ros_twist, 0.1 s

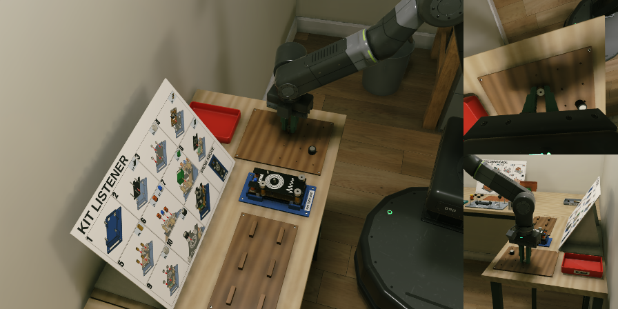R 146 -523 18, 0 0 -100, 7 100 0, 14. Camera 978 -239 995, -55 -31 -78, -41 91 -8

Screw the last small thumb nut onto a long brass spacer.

twist: {linear: {x: 0.012, y: 0.005, z: 0.136}, angular: {x: 0.02, y: 0.00, z: 0.13}}
gripper: {position: 0.000}
